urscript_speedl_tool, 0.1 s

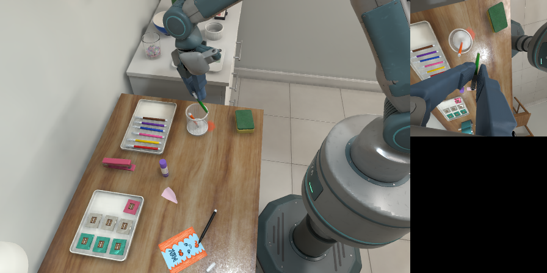R -17 622 613, 16 99 -7, 76 -16 -63, 8. Camera 867, 0 81 59, 100 0 0

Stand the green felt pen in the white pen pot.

speedl(in_tool([0.115, -0.121, 0.043, 0.47, -0.45, -0.06]), a=5)
rq_move(234)
